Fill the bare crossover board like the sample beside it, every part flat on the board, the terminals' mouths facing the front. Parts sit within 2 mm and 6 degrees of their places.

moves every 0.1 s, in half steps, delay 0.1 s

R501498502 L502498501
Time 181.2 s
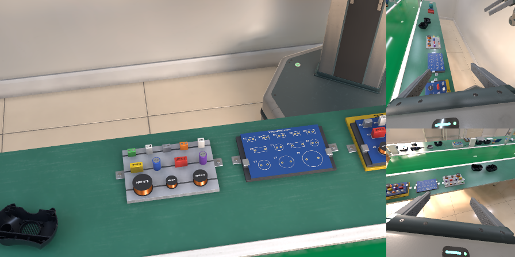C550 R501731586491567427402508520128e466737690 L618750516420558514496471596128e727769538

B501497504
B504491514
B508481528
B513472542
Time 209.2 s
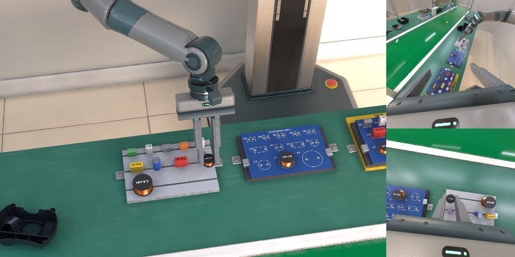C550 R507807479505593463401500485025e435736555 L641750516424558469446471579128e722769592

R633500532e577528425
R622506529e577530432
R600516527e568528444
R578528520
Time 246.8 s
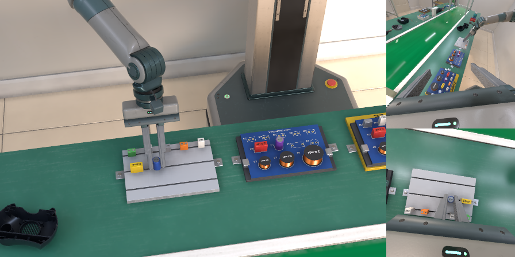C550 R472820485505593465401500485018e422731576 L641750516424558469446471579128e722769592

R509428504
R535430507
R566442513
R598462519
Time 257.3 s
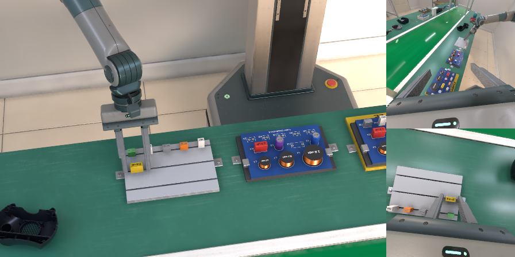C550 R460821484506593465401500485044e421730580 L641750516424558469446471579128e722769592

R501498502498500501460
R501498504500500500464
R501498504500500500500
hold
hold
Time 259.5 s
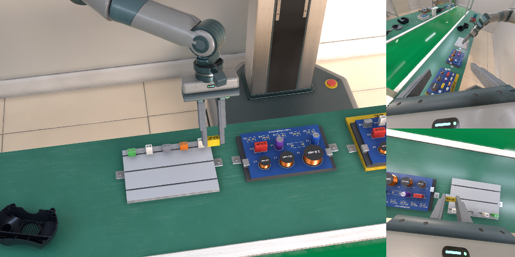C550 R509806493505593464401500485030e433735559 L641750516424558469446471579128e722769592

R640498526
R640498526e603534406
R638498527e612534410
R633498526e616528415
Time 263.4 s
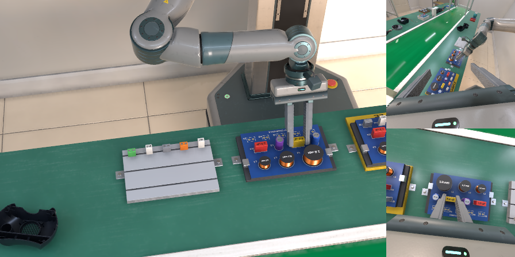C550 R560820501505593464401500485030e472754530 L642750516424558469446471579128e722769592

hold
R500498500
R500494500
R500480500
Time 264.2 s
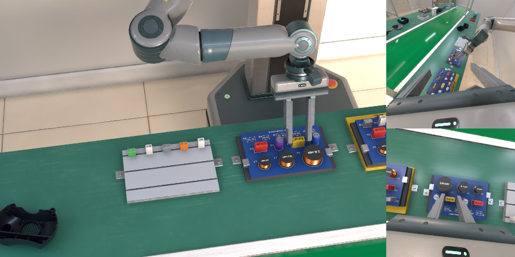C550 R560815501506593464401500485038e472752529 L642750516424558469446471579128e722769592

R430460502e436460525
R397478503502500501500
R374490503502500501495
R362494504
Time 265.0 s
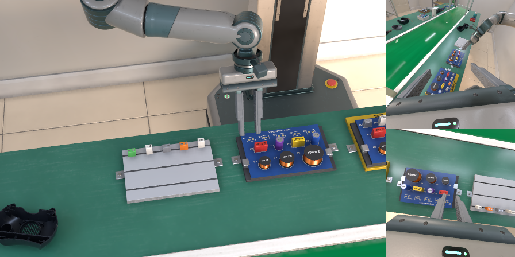C550 R526809502505594466401500485029e444741547 L641750516424558469446471579128e722769592

R369502505502502501500
R385506504
R405512503
R436516503
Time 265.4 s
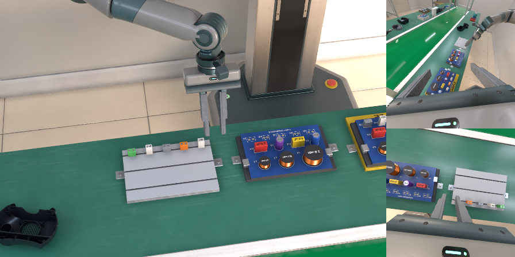C550 R506810502505594468401500486029e430735563 L641750516424558469446471579128e722769592

R461518502
R482512501
hold
hold
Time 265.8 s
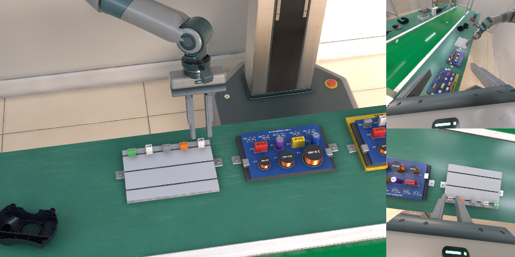C550 R499812502505594468401500486029e426733570 L641750516424558469446471579128e722769592

R501500502
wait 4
R502498501
hold
hold
hold
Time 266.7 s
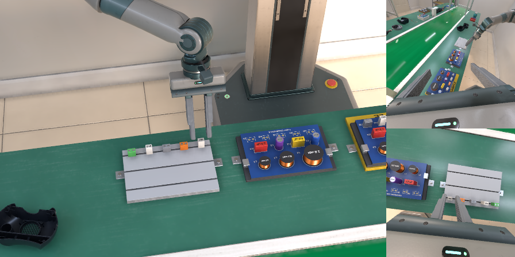C550 R499813502505594468401500486029e426733570 L641750516424558469446471579128e722769592

R501510502
R501522502
R501534502
R501538502
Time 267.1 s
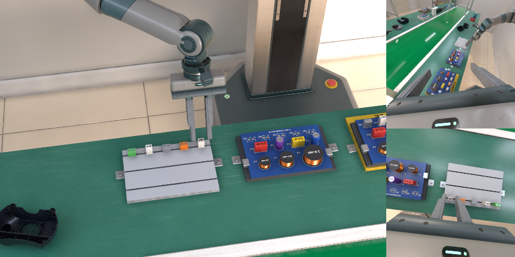C550 R499815502505594468401500486029e426734569 L641750516424558469446471579128e722769592

R501534502
R501526504
R501514502
hold
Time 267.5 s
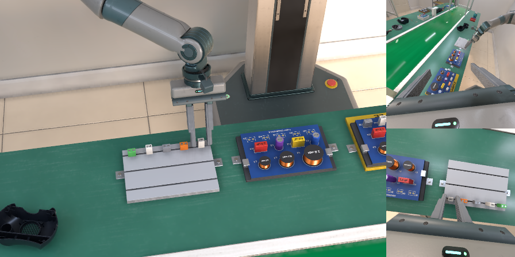C550 R499820502505594468401500486029e427736569 L641750516424558469446471579128e722769592

hold
hold
R501498502500500500471
hold
hold
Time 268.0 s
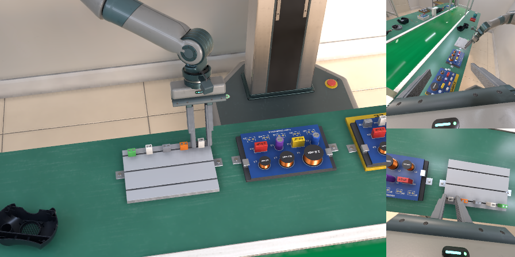C550 R499821502505594468401500486020e427737569 L641750516424558469446471579128e722769592

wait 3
R501490502
R501474502
R502452501e497478497
R505432503
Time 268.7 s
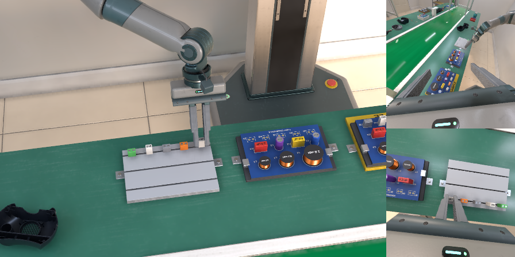C550 R499820502505594468401500486015e427736569 L641750516424558469446471579128e722769592

R526426505
R559434511
R595454516
R623474517
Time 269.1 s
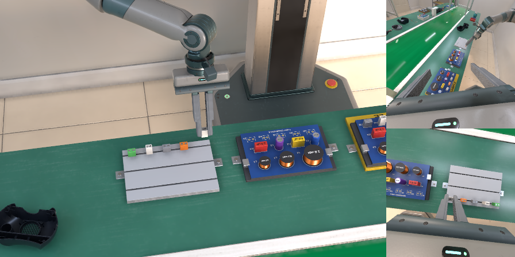C550 R503809503505594467401500486015e427733567 L641750516424558469446471579128e722769592

R638488519e588534389
R646494520
R647496522
R647498524
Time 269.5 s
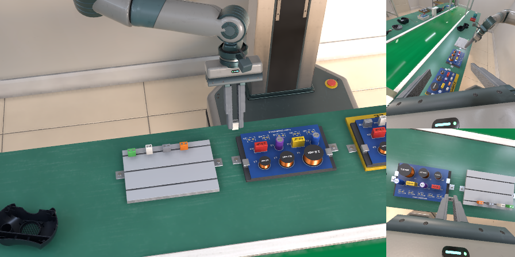C550 R523806505504595468401500486015e439738551 L641750516424558469446471579128e722769592

R643500523
R636502521e627534412
R619508520e615526427
R597518515e600530448
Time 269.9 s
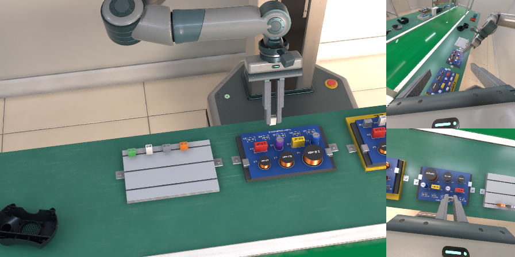C550 R547806509504595468401500486015e459745535 L641750516424558469446471579128e722769592

R570532512e571534470
R539546508
R518550505499498498500
R505542503
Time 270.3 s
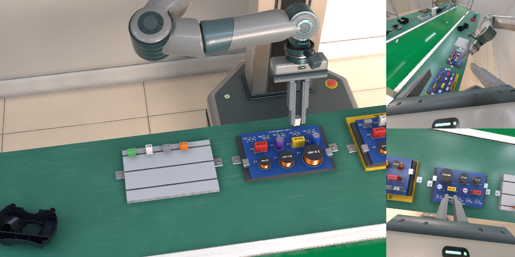C550 R560811511504595468401499486015e472750528 L642750516424558469446471579128e722769592

R501528502
hold
hold
hold
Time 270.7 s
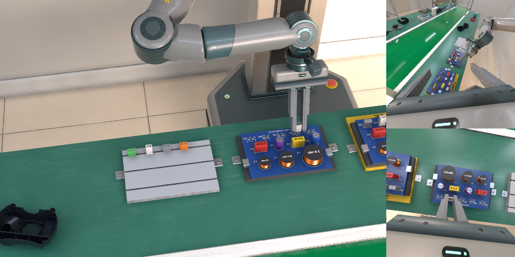C550 R561817511505595468401500485015e473753529 L642750516424558469446471579128e722769592

hold
hold
hold
R496498501
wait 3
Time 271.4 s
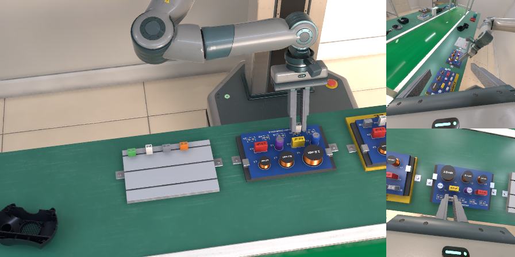C550 R560817511505594468401500485015e472753529 L642750516424558469446471579128e722769592

hold
R499502502500502500500
R499506502
R499508502
R499508502
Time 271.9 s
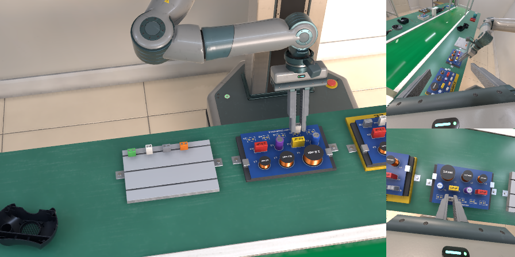C550 R560818511505595468401500486015e472754530 L642750516424558469446471579128e722769592

R499508502
R501508502
R500508500
R498508501
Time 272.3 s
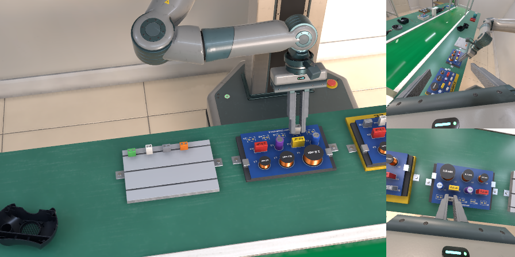C550 R560819511505595468401500486015e472755530 L642750516424558469446471579128e722769592

R498506501
hold
hold
R499502502500500500510
R499502502500500500508
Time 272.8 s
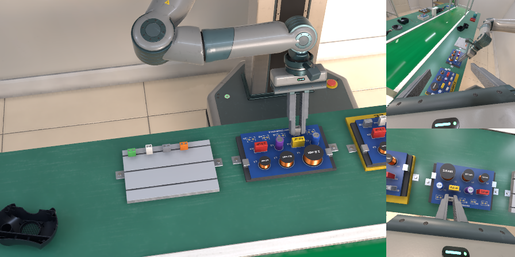C550 R560820511505594468401500486015e472755530 L642750516424558469446471579128e722769592

hold
hold
R499494502
R499482502
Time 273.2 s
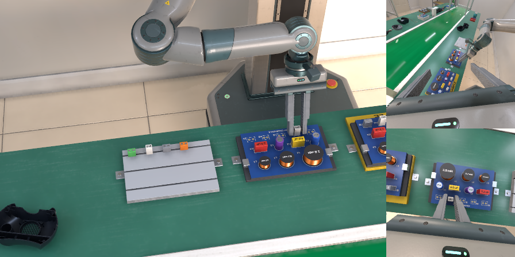C550 R560820511505595468401500486023e472755530 L642750516424558469446471579128e722769592

R498464501
R496448501
R487440499e491460490
R462448496
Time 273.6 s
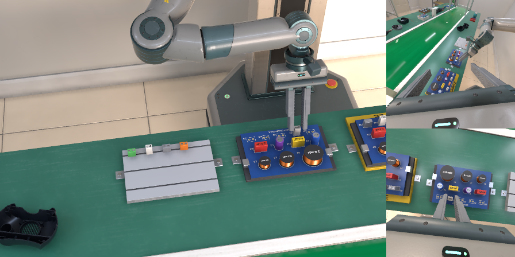C550 R560815511505594468401500486023e472753530 L642750516424558469446471579128e722769592

R429462492
R397478488
R374488486500500500504
R363494483
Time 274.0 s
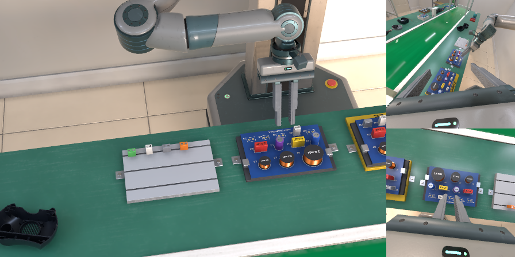C550 R551809509505594468401500486023e463747532 L642750516424558469446471579128e722769592

R358496482500500500505e379458595
R357498483e388452599
R357498483
R357498483
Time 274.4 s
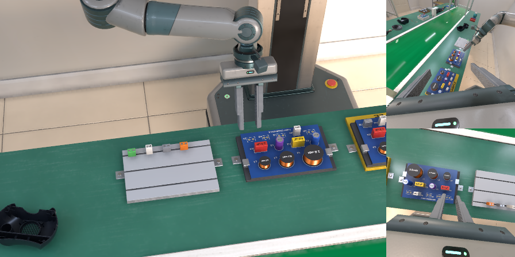C550 R526809506505595468401500486032e443741547 L641750516424558469446471579128e722769592

R359498484
R363500485
R370502486
R387506487
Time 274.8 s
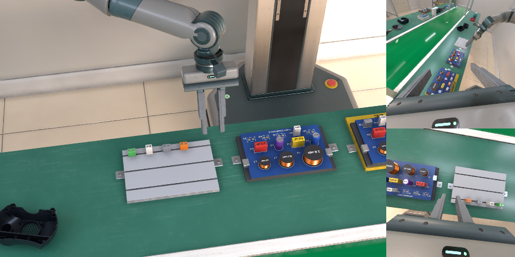C550 R504809503505595468401500486032e429734565 L641750516424558469446471579128e722769592

R408512490
R436516493
R462518496
hold
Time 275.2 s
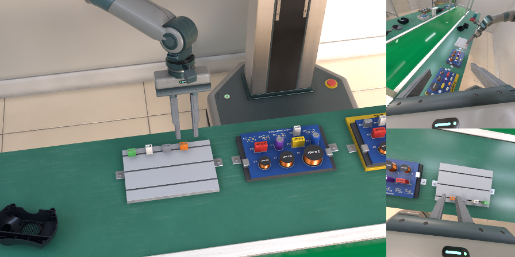C550 R490811501505594468401501486032e422730576 L641750516424558469446471579128e722769592

hold
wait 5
R502498501
hold
hold
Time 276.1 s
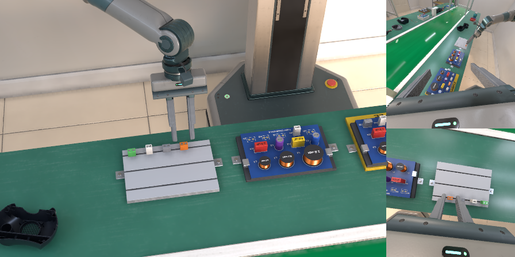C550 R488812501505594468401500486032e422730577 L641750516424558469446471579128e722769592

hold
R501510502
R501524502
R501538502
R501542502
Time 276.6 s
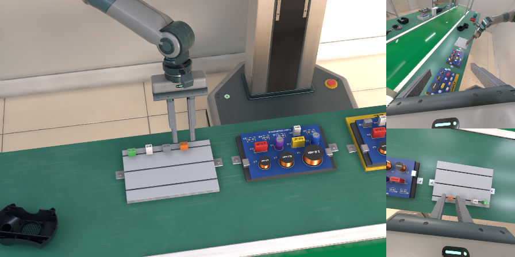C550 R488814501505595468401500486032e422731577 L641750516424558469446471579128e722769592

R501536502500498500500e507506488
R501526502e506504490
hold
R501506502
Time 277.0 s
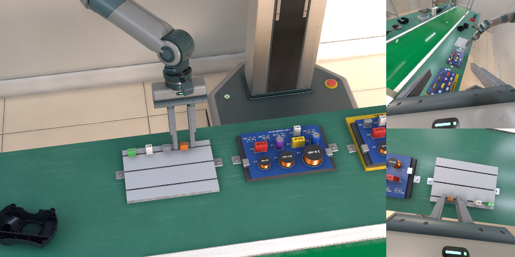C550 R488820501505595468401500485032e423732575 L641750516424558469446471579128e722769592

R501502502
hold
hold
R501498502500500500468
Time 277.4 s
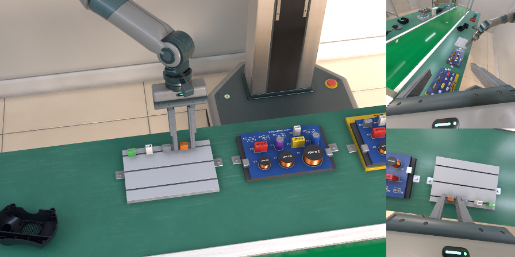C550 R488821501505595468401500485032e423732575 L641750516424558469446471579128e722769592

hold
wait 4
R501496502
R501482502
R501462502
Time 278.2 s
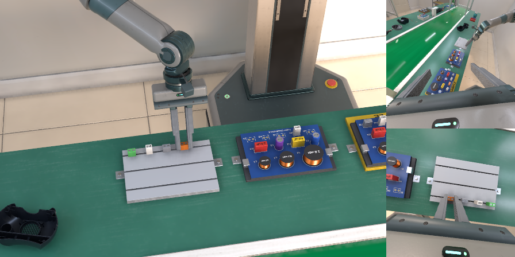C550 R489821501505595468401500485019e423732575 L641750516424558469446471579128e722769592

R505438503
R514426505
R546430508
R580444512
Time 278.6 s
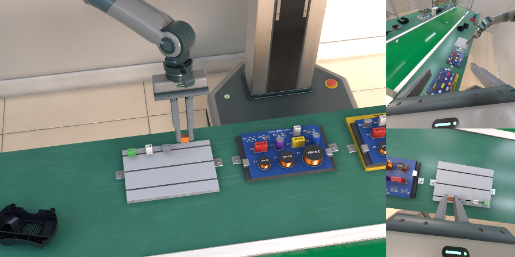C550 R489814501505594468401500485019e422730576 L641750516424558469446471579128e722769592

R614466517
R633482518e560534401
R643492521e575536388
R647496522e588536383
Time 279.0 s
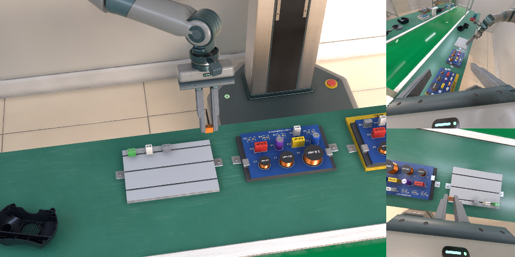C550 R507807503505595468401500485019e427733566 L641750516424558469446471579128e722769592

R647496522
R647498522
R641500522
R632504520
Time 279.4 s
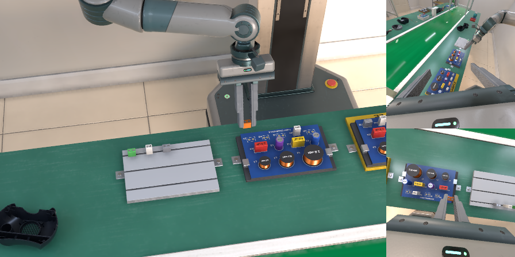C550 R530807507505595468401500485019e442739548 L641750516424558469446471579128e722769592

R612514517e604540426
R589524515e587534445
R556540510
R529550507
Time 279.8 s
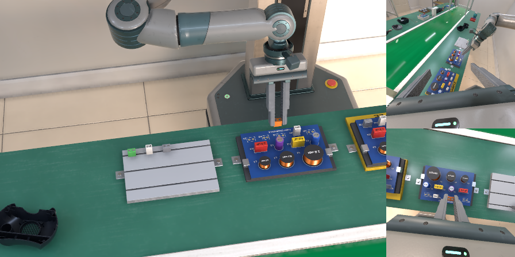C550 R547809509505595468401500485019e459746535 L642750516424558469446471579128e722769592

R509548504
R501536504
R498520501
hold
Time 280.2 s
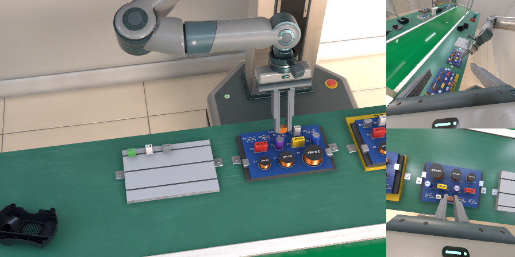C550 R551817510505595468401500485019e463751534 L641750516424558469446471579128e722769592

hold
R501498502
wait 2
R499502502
R498504501
R498508501
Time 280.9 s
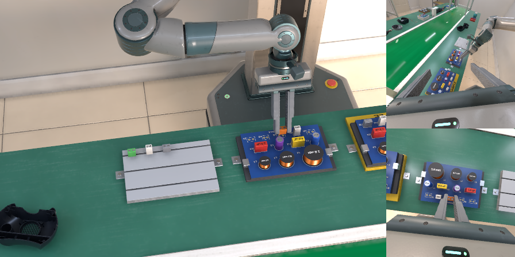C550 R551817510505595468401500485019e463751534 L642750516424558469446471579128e722769592

R499508502
R499508502
R501508502
R501510502
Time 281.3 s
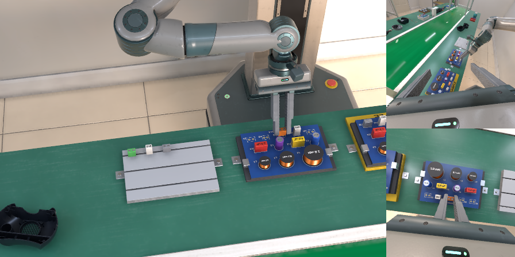C550 R551819510505595468401500485019e463752535 L642750516424558469446471579128e722769592

R501510502
hold
hold
hold
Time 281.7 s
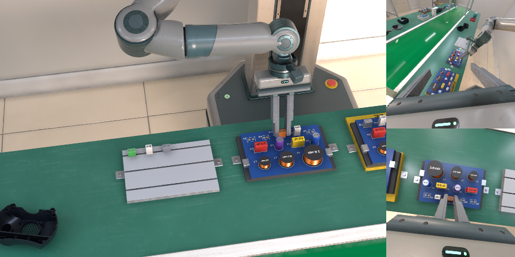C550 R551820510505595468401500485019e463753535 L641750516424558469446471579128e722769592

R499500502500500500510
R499500502500500500508
hold
hold
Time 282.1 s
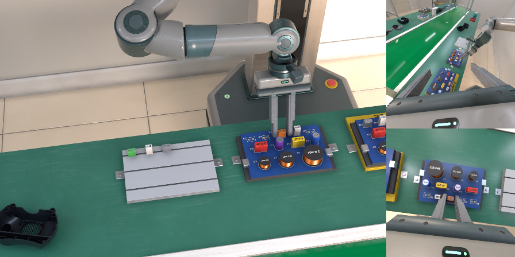C550 R551821510505595468401500485027e463753535 L642750516424558469446471579128e722769592

R498490501
R500474500
R498456501
R494440502e497462488
R475440500
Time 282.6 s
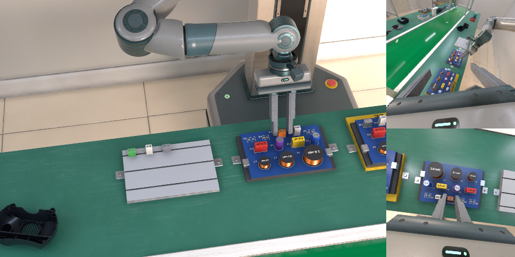C550 R551819509505595468401500485027e463752535 L642750516424558469446471579128e722769592

R447450494
R414468490
R384482486
R367492484500500500503
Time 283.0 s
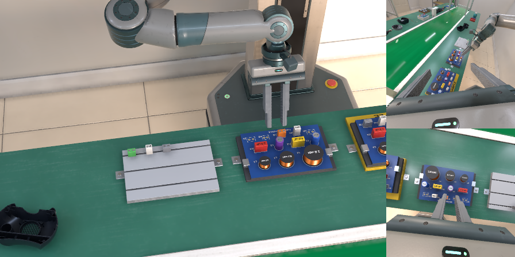C550 R544810509505595468401500485027e456745537 L642750516424558469446471579128e722769592

R358496482e390456600
R357498483498500501505e398452604
R355498483
R355498483
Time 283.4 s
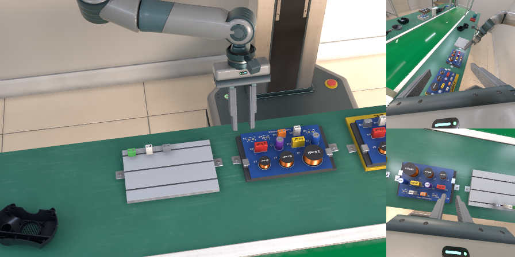C550 R522809506505595468401500485032e438739552 L641750516424558469446471579128e722769592

R355498483
R358498482500502500500
R363500483
R375502484
